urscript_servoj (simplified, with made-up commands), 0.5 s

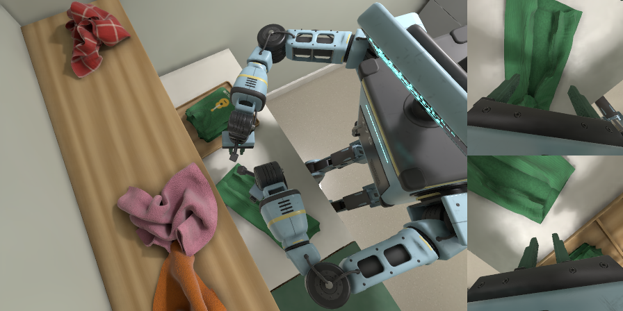R joints 100 31 -88 96 -104 82 -17, 512 -118 110, 6 5 -100, 99 -12 5, 29. L joints 104 21 -96 101 -99 82 34, 442 42 105, -2 -2 -100, -73 -68 3, 97. Torso joints 437. Base. Camera 580 236 1044, -6 -34 -94, -99 15 0
right: servoj([1.7448, 0.5364, -1.5410, 1.6803, -1.8073, 1.4318, -0.3010])
right: rq_move(188)
left: servoj([1.8207, 0.3611, -1.6804, 1.7615, -1.7194, 1.4254, 0.5919])
left: rq_move(30)
set_torso([0.437])
set_base([0.000, 0.000, 0.0000])

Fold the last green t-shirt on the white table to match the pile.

right: servoj([1.7289, 0.5485, -1.3693, 1.7487, -1.8833, 1.5630, -0.2921])
left: servoj([1.7801, 0.3743, -1.4950, 1.8216, -1.8201, 1.5941, 0.6097])
set_torso([0.389])
set_base([0.000, 0.000, -0.0002])
